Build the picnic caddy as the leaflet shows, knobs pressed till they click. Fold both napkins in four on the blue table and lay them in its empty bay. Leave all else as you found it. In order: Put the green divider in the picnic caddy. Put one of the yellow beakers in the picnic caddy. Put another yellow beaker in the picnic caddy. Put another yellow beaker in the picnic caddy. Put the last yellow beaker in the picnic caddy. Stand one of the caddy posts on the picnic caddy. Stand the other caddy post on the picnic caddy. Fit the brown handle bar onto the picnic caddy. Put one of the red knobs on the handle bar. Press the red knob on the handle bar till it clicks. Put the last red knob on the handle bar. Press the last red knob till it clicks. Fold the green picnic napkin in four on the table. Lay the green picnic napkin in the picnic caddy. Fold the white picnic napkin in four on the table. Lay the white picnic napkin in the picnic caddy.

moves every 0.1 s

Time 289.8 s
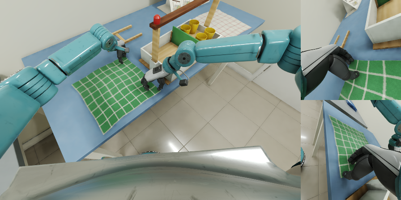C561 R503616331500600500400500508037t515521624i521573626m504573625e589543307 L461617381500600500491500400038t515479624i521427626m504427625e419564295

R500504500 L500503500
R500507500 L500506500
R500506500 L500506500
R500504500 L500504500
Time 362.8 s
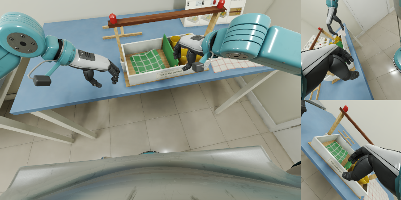C561 R529580336493598516459483589042t515518624i521575625m504575625e611550288 L459585316500600501407500463038t515480624i521427625m504427625e378556271

B505448520
B506444521
B506441522
B506438524
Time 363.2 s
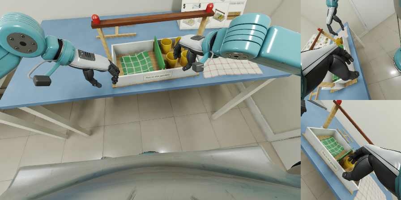C561 R529580336493598516459483589042t515518624i521575625m504575625e610550287 L459585316500600501407500463038t515480624i521427625m504427625e377556271

B506436525
B507434525
B507432526
B507431527
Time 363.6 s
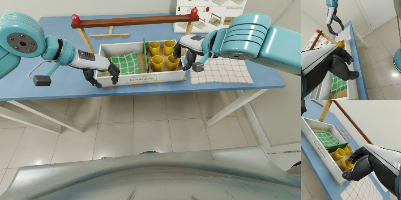C561 R529580336493598516459483589042t515518624i521575625m504575625e610550287 L459585316500600501407500463038t515480624i521427625m504427625e376556271

B507430527
B508429527
B508428527
B507428527
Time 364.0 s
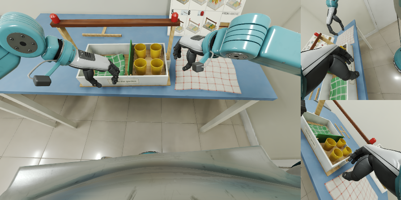C561 R529580336493598516459483589042t515518624i521575625m504575625e609550287 L459585316500600501407500463038t515480624i521427625m504427625e376556271

B507429527
B507430527
B507430527
B507431527
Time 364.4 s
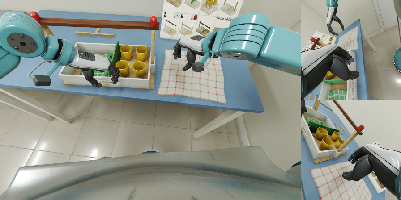C561 R529580336493598516459483589042t515518624i521575625m504575625e610550287 L459585316500600501407500463038t515480624i521427625m504427625e376556271

B507433526
R500500500 B507436525
B507438524
B506441523
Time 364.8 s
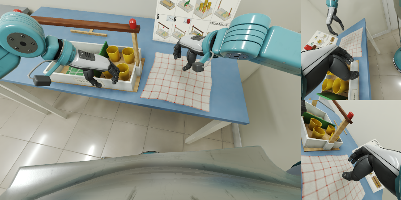C561 R529580336493598516459482589042t515518624i521575625m504575625e610550287 L459585316500600501407500463038t515480624i521427625m504427625e377556271

B505444521
B505447520
B505450519
B504454518
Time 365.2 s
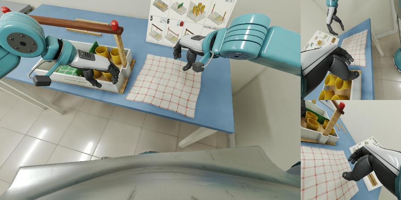C561 R529580336493598516459482589042t515518624i521575625m504575625e610550288 L459585316500600501407500463038t515480624i521427625m504427625e377556270

B504458516
B503462514
B503467513
B503472511
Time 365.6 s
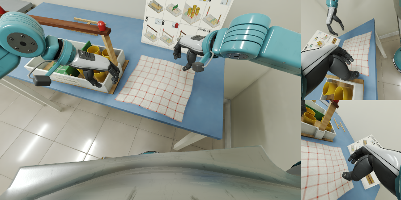C561 R529580336492598516459482589042t515518624i521575625m504575625e611550288 L459585316499600501407500463038t515480624i521427625m504427625e378556270

B502476509
B501481507
L500500499 B501486505
B501491503
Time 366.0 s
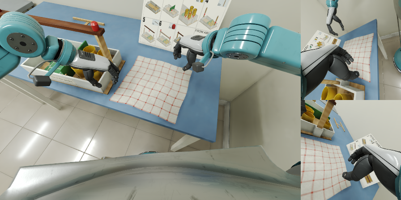C561 R529580336492598516459482589042t515518624i521575625m504575625e612550289 L459585316499600501407500463038t515480624i521427625m504427625e379556270

hold
hold
hold
hold
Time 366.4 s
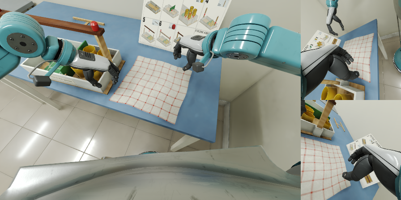C561 R529580336493598516459482589042t515518624i521575625m504575625e613550289 L459585316500600501407500463038t515480624i521427625m504427625e380556270

hold
R495504506499500500500i500501500m500501500 L500504501
R488508512 L500508501
R481512519498500499500 L501512502
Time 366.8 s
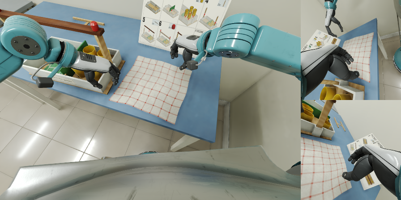C561 R525583340493599514459484590043t515518624i521576625m504576625e610552291 L459588316499600501407500463038t515480624i521427625m504427625e380557270

R478514523497501498500 L502515503500499500500
R476514525497501498500 L501516503
R476515525498501499500 L501516502
R476515525498501499500 L501516502
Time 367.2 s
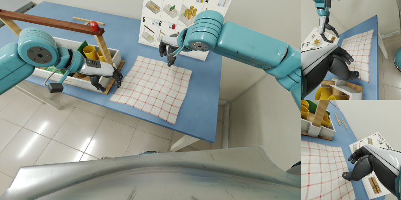C561 R515589351495599510460489591043t515518624i521576625m504576625e598555300 L460594318499600501407500462038t515480624i521427625m504427625e381560269

R476516525498500499500 L501516502
R476515525498500499500 L501516503500499500500
R476515525497501499500 L501516503
R476515525497501499500e468499512 L501516502
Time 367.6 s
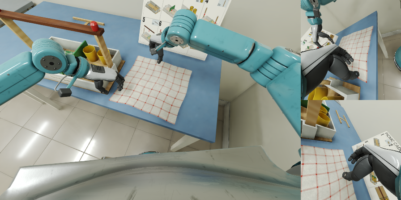C561 R505596361497600505460494592043t515518624i521576625m504576625e584558306 L460602319499600500408499462038t515480624i521427625m504427625e382563268

R476515525498500499500 L501516503500499499500
R477515525498500499500 L500516502
R477516524498501499500 L499516502500500500500
R477518523498501499500 L498516503
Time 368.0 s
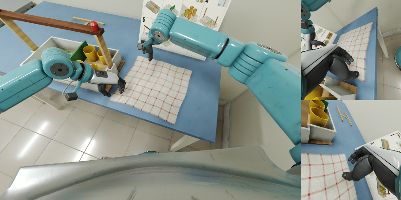C561 R495603372499600501461499592043t515518624i521576625m504576625e569557310 L460609320500600500408500461038t515480624i521427625m504427625e382566267

R478521521 L497516503
R482524516500500500500 L497515503
R485526511 L498514502
R489522508 L499510501
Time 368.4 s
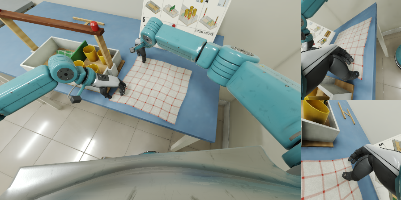C561 R487613378500600500461500592043t515518624i521576625m504576625e554559309 L459615321500600500408500461038t515480624i521427625m504427625e383568266

R493515505 L499507501
R497507503
hold
hold
L499500500
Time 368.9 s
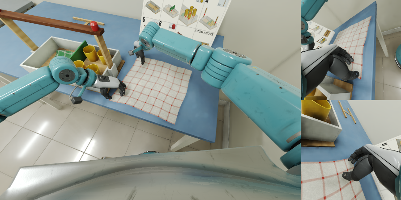C561 R486616379500600500461500592043t515518624i521576625m504576625e550560308 L459616321500600500408500461038t515480624i521427625m504427625e383568266

R500501500 L499501500
R500505500 L500504500
R500508500 L500508500
R500507500 L500507500
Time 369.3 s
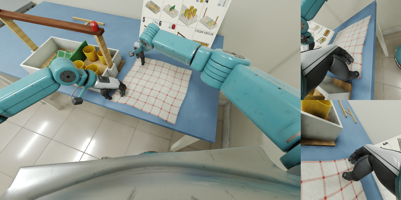C561 R486618379500600500461500592043t515518624i521576625m504576625e549561308 L459618321500600500408500461038t515480624i521427625m504427625e383569266

R500505499 L500504500
R500503499 L500503500
R500505500t501499500
Ri500501500 L500504500
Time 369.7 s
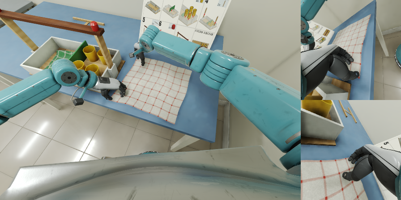C561 R486619380500600501461499592043t514518624i521576625m504576625e549562308 L459619321500600500408500461038t515480624i521427625m504427625e383569266

Ri500501500 L500503500i501499501m500499501
Rt501499501
Rt501502501i500498500m500498500 Lt500498500i500501500m500501500
R501505499t501505500i500497500m500499500 L501503500t500495500i500502500m500502500
R501505498t502511498i500493499m500497499 Lt501489498i500506499m500504499
R501505497t502517497i500489498m500495499 L502503501t501484497i500510498m500505499
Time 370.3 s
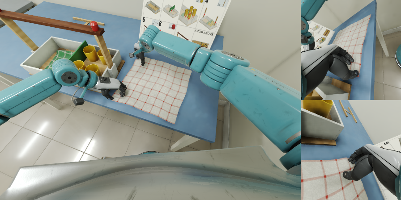C561 R486619379500600500461500592035t515523624i521571625m504574624e549562308 L459619322500600501408500461028t516474623i521431625m504430625e384570266

R501504498m500494499 L502503501t501485497i500510498m500505499
R502503498t501511498i500493499m500495500 L501503501i500508498m500505499
R503503498t500508498i500495499m500495500 L501503501t500494499i500506499m500504500
R502503498t500505499i500495499m500496500 Lt500496499i500505499m500504500
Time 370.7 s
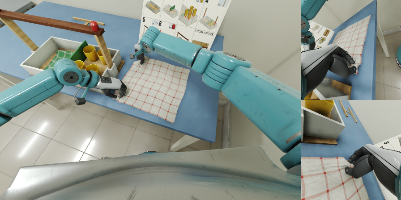C561 R486619378500600501461499592013t516537621i521562623m504567623e551562308 L461619322500600500408500461009t516462621i521440623m504436624e384570267

R502504498t500505499i500495499m500496500 L501503500t500496499m500503500
R501504497 L502503501t500496499i500504500m500503500
R502504497t500503500i500497500m500497501 Lt500496499i500503500m500503500
R502504497t500503500i500497500m500498501 L501503501
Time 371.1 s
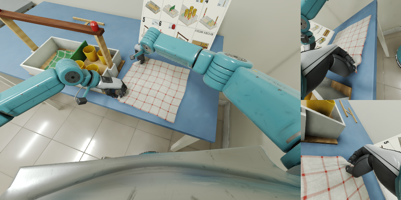C561 R487619377499600501461499592005t516541621i521558623m504562623e552563308 L461619322500600500408500461000t516458620i521444623m504440623e385570267

Rt500503500i500497500m500498501 L501504501t500497500i500502500m500502501
R502505498t500503499i500497499m500498500 L502504501t500497500i500502500
R502505497t500504499i500496499m500498500 Li500502500m500502501
R502505497 L501503501t500495499i500503500m500502500
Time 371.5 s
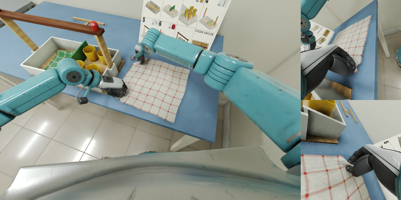C561 R487619376499600501461499592001t516542621i521556623m504559623e553563308 L462619323500600501408500461000t516457621i521446623m504444623e386571268

R502505497m500499501 L502504501
R502505497t500504499m500498501 L502504501i499503499m500501500
R502505497i499496500 L502503500t501494498i499503499m500501500
R502505498t500505498i499495499
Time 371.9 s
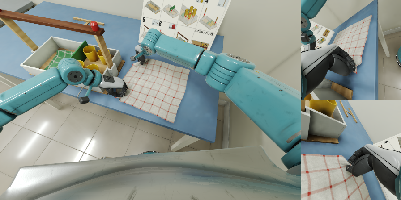C561 R487619376499600501461499592000t516542621i521556623m504557623e554564308 L463619323500600500408500461000t515457621i520448623m504445623e386571268

Rm500499500 Lm500501500
Rt501506498i500494499m500498500 L500504500
Lt502493498m500501500
L500503500
Rt501508498m500498500
Ri499494498 Li500504499m500501500
hold
Rt501509497i500493497m500497499
Lm500501500
Li500505499
Ri499493498 Lt502492497
hold
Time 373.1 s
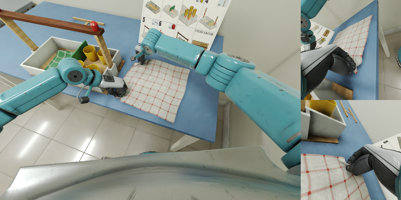C561 R487619376499600501461499592000t516542622i521555624m504555624e555564308 L463619323500600501408500461000t515457622i521448623m504447623e386571269

R503503499498500499500 L501502499499501500500m500501500
R505500498498499498500 L504498498499502500500
R507495498499498498500 L506493497499503500500
R508491497499496499500 L508489497500504500500i499505498m500501500
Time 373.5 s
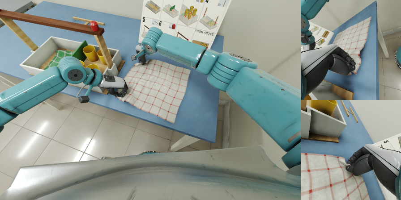C561 R489618374501600499460501591000t515542622i521555624m504554623e556563308 L464617322500600499407500463000t515456621i521447624m504448623e387571269

R508487497499495500500t501510497 L509486497500505500500i499506497
R508486497500495500500 L510485497500506500500
R509486497500495500500i500492497 L511485496500506500500t500506503i501499501m500500502
R506491498m500498499 L507491497t500503503i501501502m500502502
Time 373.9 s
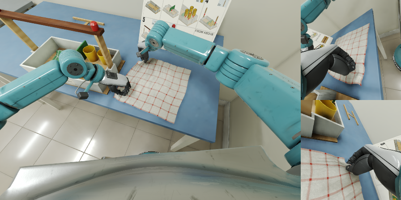C561 R493612373501600499453501588000t515542623i521555625m504555624e562561309 L469611321500600500404500471000t515456622i521447624m504448624e389569273

R502497499 L502497499
Ri499491497 Lt501498501i500503500
R500500500t501510496m500497500 L500500500t501496499i499505498m500502499
L500501500t501499499i499500499m500498499
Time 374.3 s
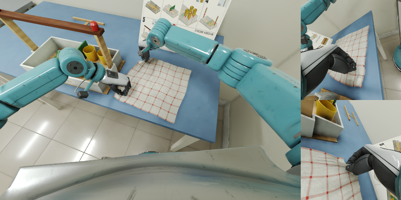C561 R493611373501600499452501588000t515542623i521555625m504554624e563561309 L469610320500600500404500472000t515459624i521449625m504449626e389569273

L499501501500499500500t500512500i500488501m499488500
Rt501511496i499491497 L497501503500498500500t500523501i501480501m500475502
L496501504500498500500t500526500i500477500m500475500
Rm500497499 L496501503500498500500i500482499m500482499
